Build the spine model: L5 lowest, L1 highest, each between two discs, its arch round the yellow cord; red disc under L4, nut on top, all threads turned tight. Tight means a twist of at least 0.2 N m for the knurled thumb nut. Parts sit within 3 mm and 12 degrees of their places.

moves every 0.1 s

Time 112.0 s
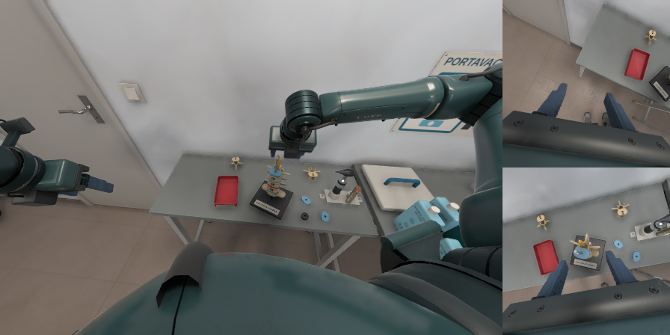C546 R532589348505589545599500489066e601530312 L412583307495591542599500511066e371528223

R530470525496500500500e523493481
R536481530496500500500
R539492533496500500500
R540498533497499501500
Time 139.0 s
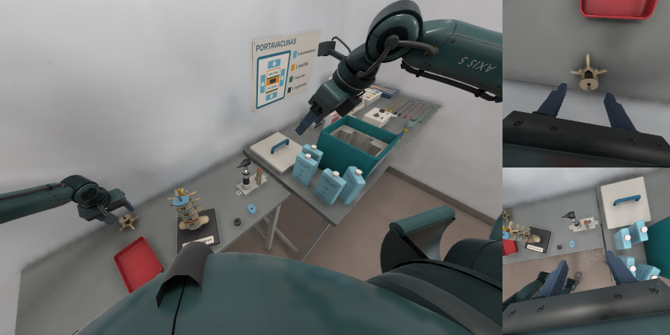C546 R541563344472591531575500566066e620528292 L382649326485597518422500437066e380550255

L491514506504475503500
L493510503503481502500
L497505501502490501500
L499502500
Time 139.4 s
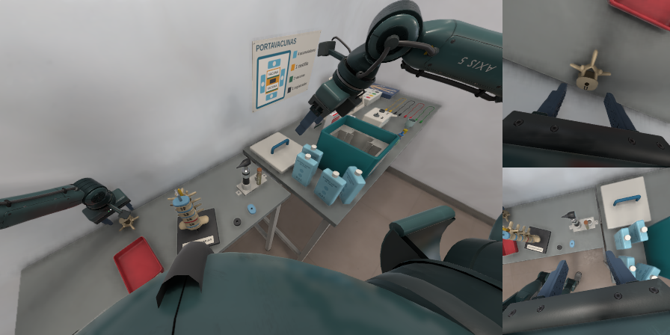C546 R541563344472591531575500566066e620528292 L379653327479596517439501421066e382554258

L500500501500500500500
hold
L500501500
L499509501e504503506
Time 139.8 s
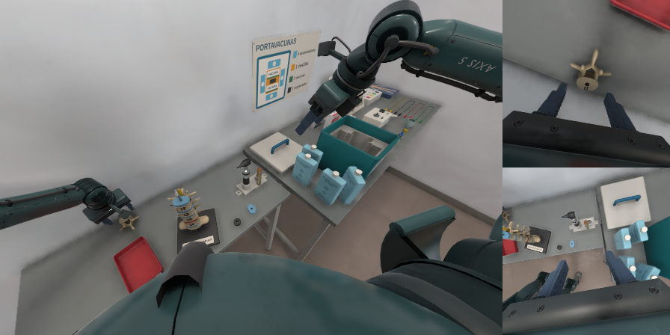C546 R541563344472591531575500566066e620528292 L379653327479596517439501421066e382554259

L498518502500501501500
L498521502
L498521502
L498516501
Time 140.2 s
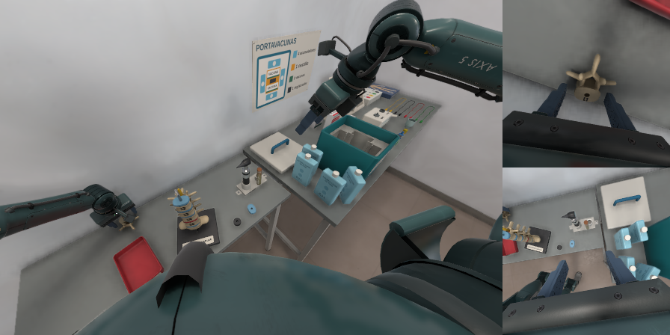C546 R541563344472591531575500566066e620528292 L378662328478596517438500422066e386559262

L499512501
hold
L499502500
hold
hold
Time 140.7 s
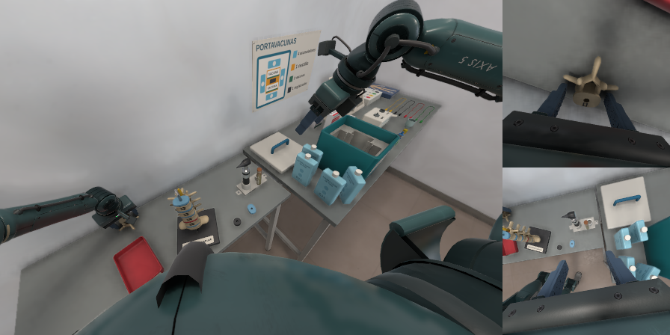C546 R541563344472591531575500566066e620528292 L378664328478596517438500422066e387561263

L500500500500500500474
hold
hold
hold
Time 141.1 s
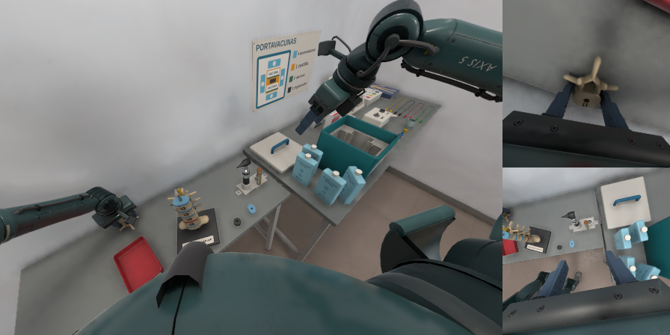C546 R541563344472591531575500566066e620528292 L378664328478596517438500422046e387561263

hold
hold
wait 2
L501486500500500500495
L503471499500502500500
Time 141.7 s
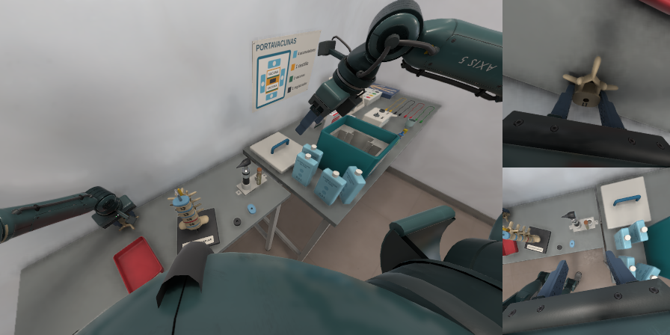C546 R541563344472591531575500566066e620528292 L378662328478596517438500422041e386560262

L509464498500513500500e485473488
L516466497499525500500e485474484
L520467497499531500500e486477482
L522468496499534500500e488479483
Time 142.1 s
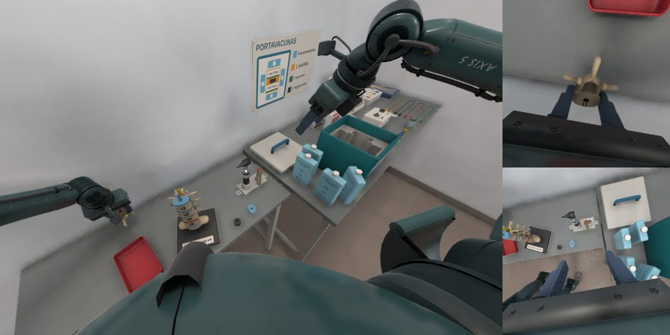C546 R541563344472591531575500566066e620528292 L384647327485596523416500445041e380549255

L522469495499534500500
L523469495499534500500
L523469495500534500500
L523469495500534500500
